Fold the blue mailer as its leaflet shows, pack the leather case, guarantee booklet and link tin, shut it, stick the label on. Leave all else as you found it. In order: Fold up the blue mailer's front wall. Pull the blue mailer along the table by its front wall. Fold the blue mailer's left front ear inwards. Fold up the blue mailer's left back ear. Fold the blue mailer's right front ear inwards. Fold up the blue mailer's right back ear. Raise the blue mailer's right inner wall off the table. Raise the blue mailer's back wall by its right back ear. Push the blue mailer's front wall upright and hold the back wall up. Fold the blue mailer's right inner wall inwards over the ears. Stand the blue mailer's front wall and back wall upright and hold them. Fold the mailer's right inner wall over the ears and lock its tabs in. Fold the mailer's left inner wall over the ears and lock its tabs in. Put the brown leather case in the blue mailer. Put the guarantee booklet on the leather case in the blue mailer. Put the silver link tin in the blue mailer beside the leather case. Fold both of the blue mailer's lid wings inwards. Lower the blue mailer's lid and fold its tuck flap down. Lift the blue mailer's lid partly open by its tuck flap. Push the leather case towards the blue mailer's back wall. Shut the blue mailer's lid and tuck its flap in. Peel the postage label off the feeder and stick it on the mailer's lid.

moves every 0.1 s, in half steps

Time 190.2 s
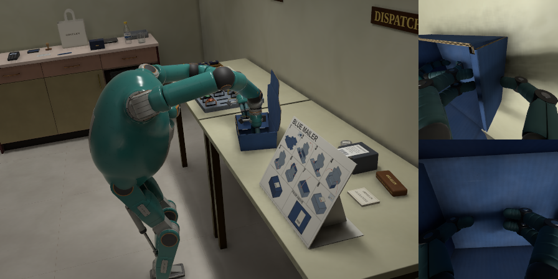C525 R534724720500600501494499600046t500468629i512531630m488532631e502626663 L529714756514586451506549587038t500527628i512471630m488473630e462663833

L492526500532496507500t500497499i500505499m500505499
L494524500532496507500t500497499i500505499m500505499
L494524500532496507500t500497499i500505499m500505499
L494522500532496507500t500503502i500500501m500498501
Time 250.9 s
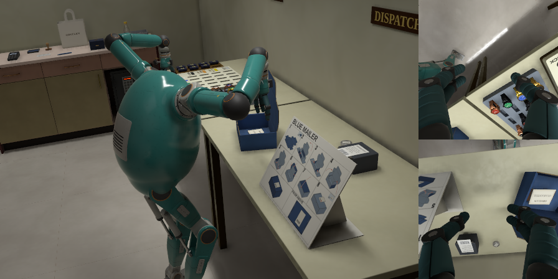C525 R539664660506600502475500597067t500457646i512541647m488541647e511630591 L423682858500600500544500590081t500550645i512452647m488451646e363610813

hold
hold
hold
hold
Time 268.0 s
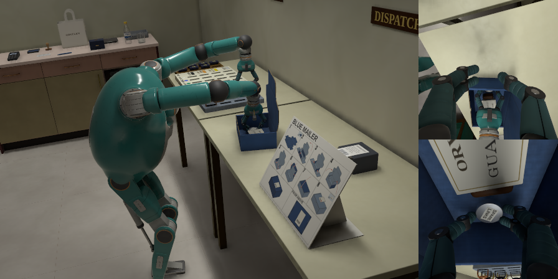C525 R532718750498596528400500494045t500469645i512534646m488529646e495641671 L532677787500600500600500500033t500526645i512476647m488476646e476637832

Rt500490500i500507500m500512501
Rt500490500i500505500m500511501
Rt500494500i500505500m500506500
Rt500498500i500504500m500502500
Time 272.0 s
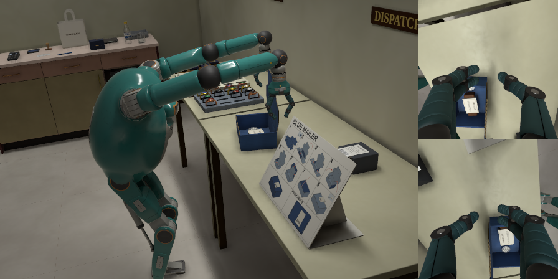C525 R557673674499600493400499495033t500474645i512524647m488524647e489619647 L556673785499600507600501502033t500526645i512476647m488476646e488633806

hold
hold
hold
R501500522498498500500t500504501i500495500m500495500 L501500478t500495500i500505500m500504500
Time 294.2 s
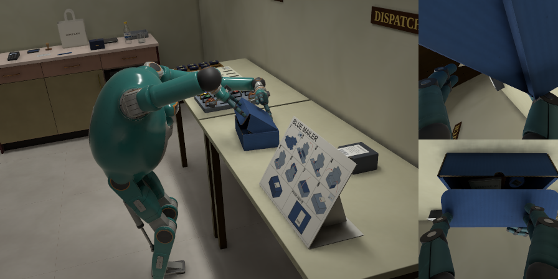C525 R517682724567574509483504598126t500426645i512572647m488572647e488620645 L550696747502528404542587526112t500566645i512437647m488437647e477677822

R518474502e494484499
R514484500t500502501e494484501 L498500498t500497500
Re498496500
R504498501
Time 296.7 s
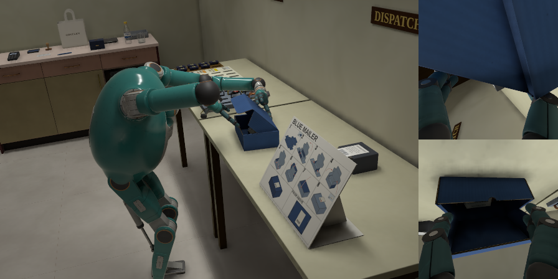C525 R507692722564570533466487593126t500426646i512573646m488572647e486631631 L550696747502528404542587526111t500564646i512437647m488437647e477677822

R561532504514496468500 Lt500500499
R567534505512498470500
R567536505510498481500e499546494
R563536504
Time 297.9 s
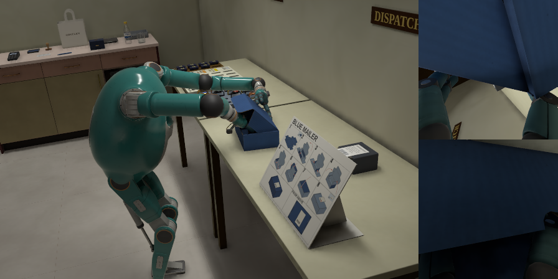C525 R533711725566567535463488592126t500426646i512573646m488572647e489643634 L550696747502528404542587526111t500565646i512437647m488437647e477677822

R500510498
Rt500501500
Rt500502500
R498508502
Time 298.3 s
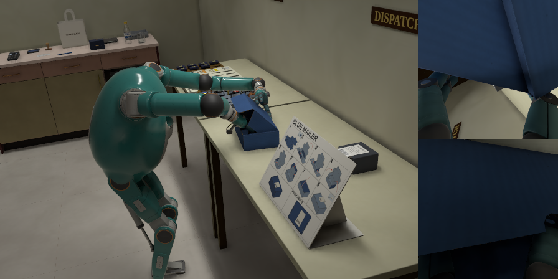C525 R533711725566567534463489592126t500426645i512573646m488572647e489643635 L550696747502528404542587526111t500565646i512437647m488437647e477677822

R497508508502502504500e503498510
R496508513
R494506513502500504500t500504502
R494506513t500505502
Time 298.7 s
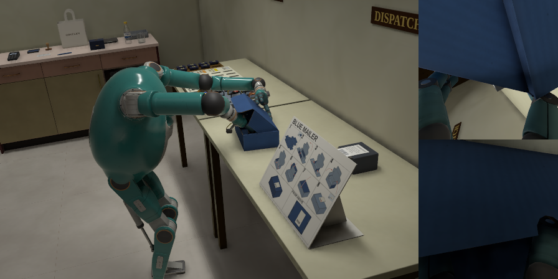C525 R533711727566568533464489593126t500423644i512573646m488572647e490642637 L550696747502528404542587526111t500565646i512437647m488437647e477677822

R496506515t500507503
Lt500500499
Rt500508503
Rt500509503
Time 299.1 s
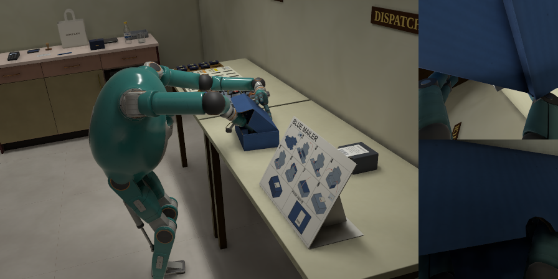C525 R533711728565568533464490593126t500424644i512573646m488572647e491643639 L550696747502528404542587526111t500565645i512437647m488437647e477677822

Rt500509503
Rt500509503
Rt500509503
Lt500499501
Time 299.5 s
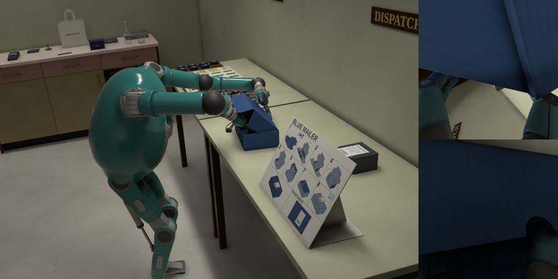C525 R533711728566568533464490593126t500426645i512573646m488572647e491643639 L550696747502528404542587526111t500565645i512437647m488437647e477677822

R498508502507502505500t500509503
R502510504509506509500
R501512508509506511500
R498514514t500509504
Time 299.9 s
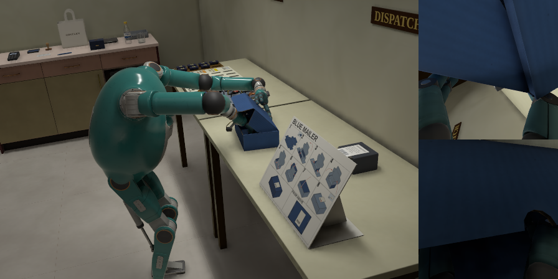C525 R533711729565569532468487594126t500426645i512573646m488572647e491642640 L550696747502528404542587526111t500565646i512437647m488437647e477677822

R495514521
R493514523
R492512519509500505500t500513504
hold
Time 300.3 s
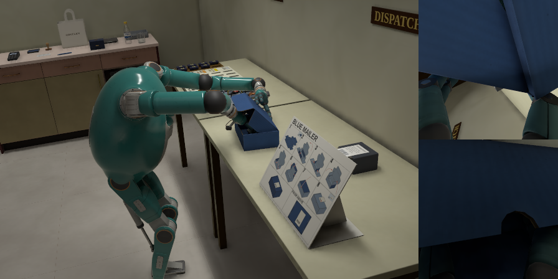C525 R533711732565569531468488594126t500424645i512573646m488572647e492643643 L550696747502528404542587526111t500565646i512437647m488437647e477677822

Rt500514504
hold
Rt500513504
Lt500499500
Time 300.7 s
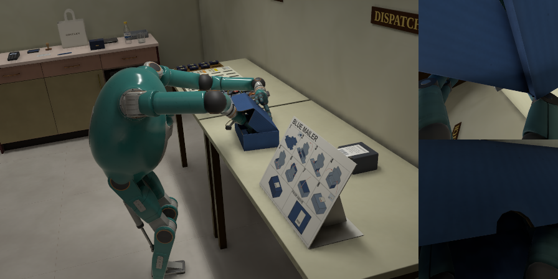C525 R533711732565569531468487594126t500426645i512573646m488572647e492643643 L550696747502528404542587526111t500565646i512437647m488437647e477677822

hold
R494510503508498503500
R492496497507494495500
R487482490510492485500
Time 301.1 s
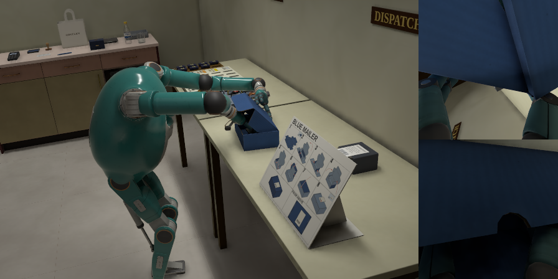C525 R532710732567566534465487593120t500435648i512573646m488572647e492643642 L550696747502528404542587526110t500564646i512437647m488437647e477677822

R482468484513494476500t500504501
R468460484513498474500t500493498
R452456484510500481500t500490497e490500471 Lt500501500
R439456484t500491497e491482477
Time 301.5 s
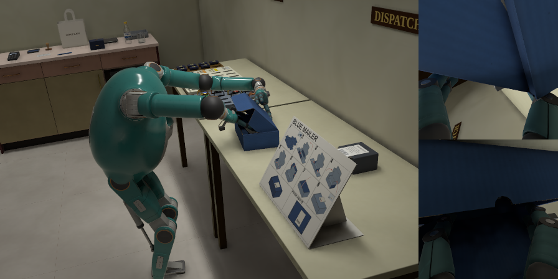C525 R524700728575552540462486591125t500430647i512573646m488572647e489645634 L550696747502528404542587526111t500565646i512437647m488437647e477677822

R431460483499500506500e492462485
R431460483492500519500
R435464484487502528500
R444458489486502530500
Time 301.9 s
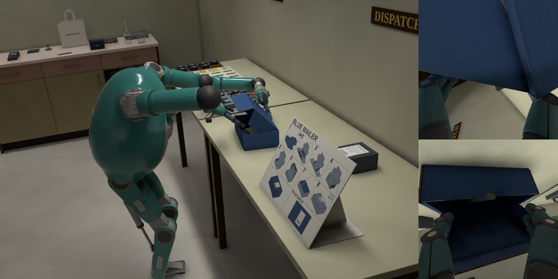C525 R509692724567565536464487592126t500427646i512573646m488572647e487635632 L550696747502528404542587526111t500565646i512437647m488437647e477677822

R451452492484504532500
R457448494484504532500
R465450494486504528500
R471458496489504522500
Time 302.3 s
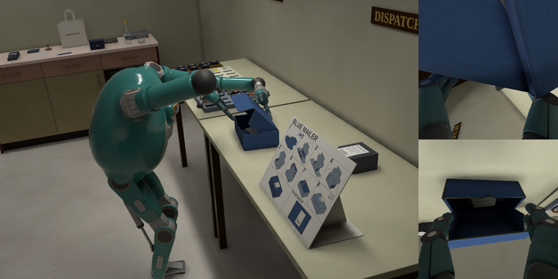C525 R500682722553581525469491595126t500427646i512573646m488572647e484620634 L550696747502528404542587526111t500565646i512437647m488437647e477677822

R481472496492504515500
R490484497495502511500
hold
hold
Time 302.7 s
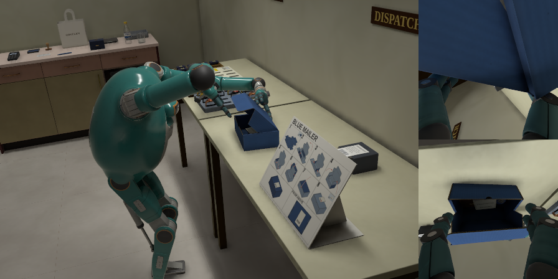C525 R498679721548585522470492595126t500427646i512573646m488572647e483615635 L550696747502528404542587526111t500565646i512437647m488437647e477677822

hold
R495518495497472494500t500507500i500492500m500493500e491508475
R491536489493444491500t500509501i500495501m500496501
R490544483493432489500t500507502i500494502m500495502
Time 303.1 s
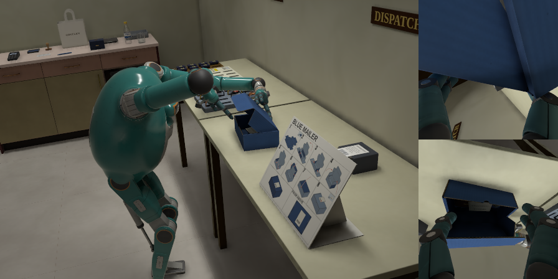C525 R497684720545584532446497584116t500434646i512567647m488567647e481618629 L550696747502528404542587526111t500565646i512437647m488437647e477677822

R490542485494432489500t500500499i500497500m500498500
R492542487494434489500t500500499m500498499
R496544486493434489500t500501499i500498499
R511540489494442485500t500503499i500497499m500498499
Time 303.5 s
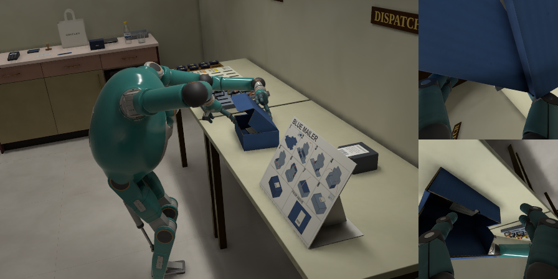C525 R495693717532582548413506548112t500435646i512563647m488565647e476625617 L550696747502528404542587526111t500565646i512437647m488437647e477677822

R525536491498452482500t500503500m500496500
R535536493500460482500t500503501i500497501
R540536495500466486500t500514502i500489502m500489502e497510494
R536540497500476498500t500502500i500497500m500498500
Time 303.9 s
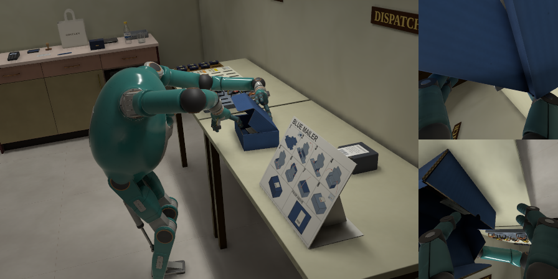C525 R502700717526578557404515523095t500444647i512556648m488557648e474629613 L550696747502528404542587526111t500565646i512437647m488437647e477677822

R533538502499488510500t500509501i500491501m500492501
R522532501500494512500t500494499i500505499m500504499
R514518502501496508500i500506499
hold
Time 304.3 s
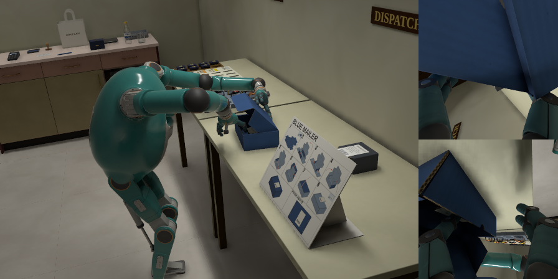C525 R507706717517580558402508518102t500440646i512559647m488559647e476630616 L550696747502528404542587526111t500565646i512437647m488437647e477677822

R500502500t500497499
hold
hold
R509518509498502512500
R518534516495504525500
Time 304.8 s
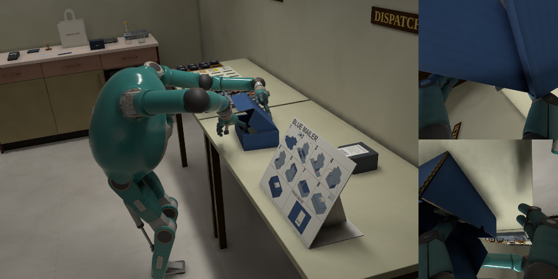C525 R507707718515581557402505518105t500439646i512560647m488560647e478631617 L550696747502528404542587526111t500565646i512437647m488437647e477677822

R516538514497502527500
R511530507499500520500
R504516501499500510500
R500506500
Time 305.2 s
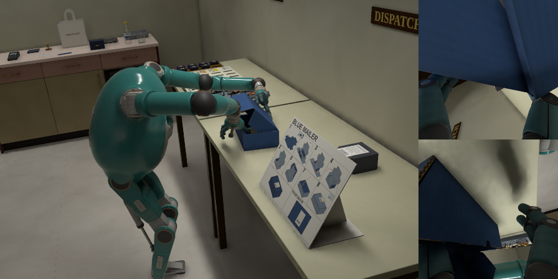C525 R509714720503583556402490519105t500439646i512560647m488560647e482636622 L550696747502528404542587526111t500565646i512437647m488437647e477677822

R500500500
hold
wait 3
R502498498
hold
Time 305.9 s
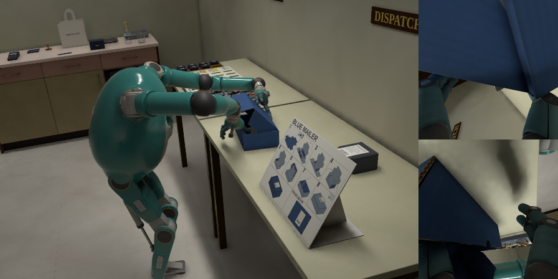C525 R510713720503583556402491519105t500439646i512560647m488560647e482636622 L550696747502528404542587526111t500565646i512437647m488437647e477677822

hold
hold
R507504505500504498500
R513504508501506494500
R514504512501504492500
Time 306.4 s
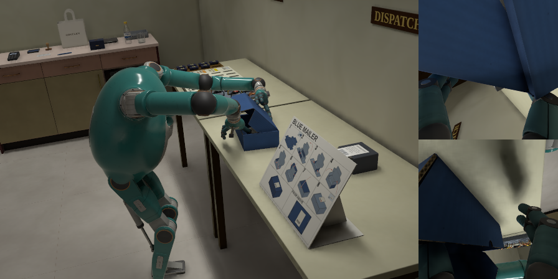C525 R511714721506583556403493522105t500439646i512560647m488560647e482636623 L550696747502528404542587526111t500565646i512437647m488437647e477677822

R512504515501504492500e508492513
R514502514503504494500e508492515
R514502512501504494500e507496511
R514502512501504494500e507500511
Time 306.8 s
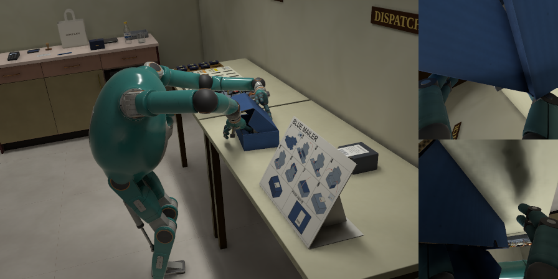C525 R514715724512582556403497524105t500439646i512560647m488560647e484635625 L550696747502528404542587526111t500565646i512437647m488437647e477677822

R510504515501504494500
R512502515503504492500
R512504513501504494500
R507504509
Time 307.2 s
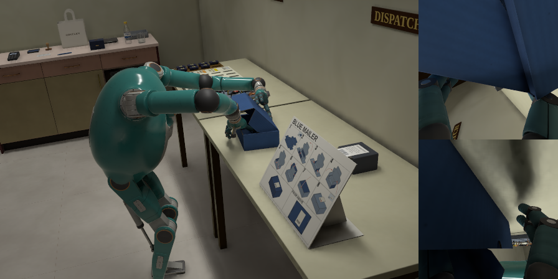C525 R516715726517580557404502527105t500439646i512560647m488560647e485636628 L550696747502528404542587526111t500565646i512437647m488437647e477677822

Rt500499500
R500500500500500500500 Lt500499500
hold
hold
R487490492499498496500
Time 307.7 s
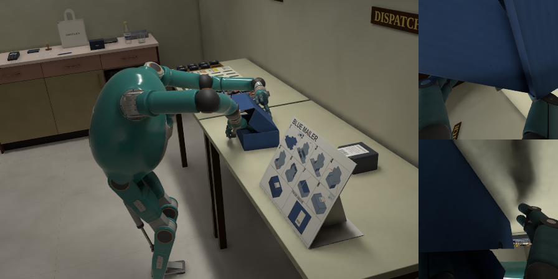C525 R517715727518580557404502528105t500439646i512560647m488560647e485636628 L550696747502528404542587526111t500565645i512437647m488437647e477677822

R471476482499494492500
R465462478498494486500
R463452481497494480500
R461446483499496476500
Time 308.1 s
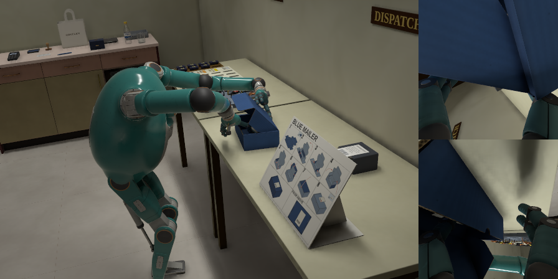C525 R510708723524578557404513524105t500438646i512560647m488560647e481632621 L550696747502528404542587526111t500564645i512437647m488437647e477677822

R458444485497498478500
R441448496488502485500
R429450509479508495500t500504500i500496500m500497500
R436446516475512497500t500505500i500495500m500496500
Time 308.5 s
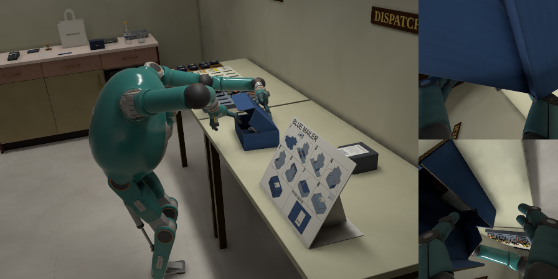C525 R498696721535579550406526524104t500439646i512560647m488560647e478626620 L550696747502528404542587526111t500565645i512437647m488437647e477677822

R452440516473512497500t500505500i500495500m500496500e515422569
R470442516473510497500i500496500m500496500
R482446514475508497500t500502500i500497500m500496500
R489462509484504500500t500502500
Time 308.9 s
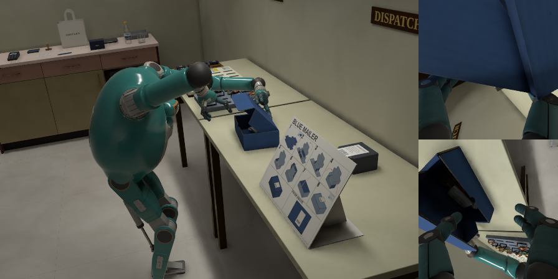C525 R491685723541586531409534525094t500444646i512554647m488555647e480611634 L550696747502527404542587526111t500564645i512437647m488437647e477677822

R495476505490502499500t500501500i500498500
R498490502t500509501i500491501m500492501 Lt500501500
R500496500t500502500i500497500m500498500
Rt500499500i500502500m500501500
